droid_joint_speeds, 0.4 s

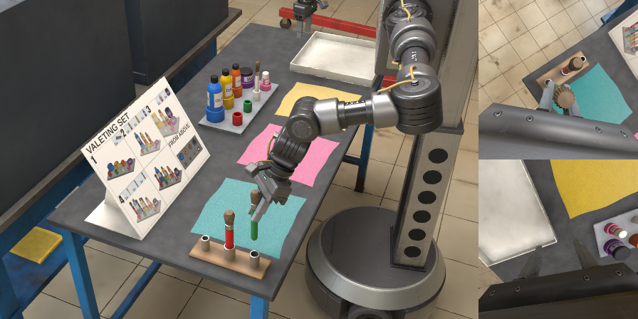R joints 106 52 -116 132 -73 -2 8, 392 -331 193, 0 0 -100, 35 94 0, 59. L joints 72 96 -87 101 -54 -16 124, 390 692 171, 36 22 -91, 53 -85 0, 17. Torso joints 804. Base. Camera 217 1698 1110, 16 -78 -60, -98 -21 0

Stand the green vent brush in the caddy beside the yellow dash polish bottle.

[0.00, 0.00, 0.00, 0.01, 0.00, 0.00, 0.00, 0.47, -0.03, -0.12, 0.10, 0.37, -0.05, -0.07, -0.15, 0.88, 0.000, 0.000, 0.000, 0.000]
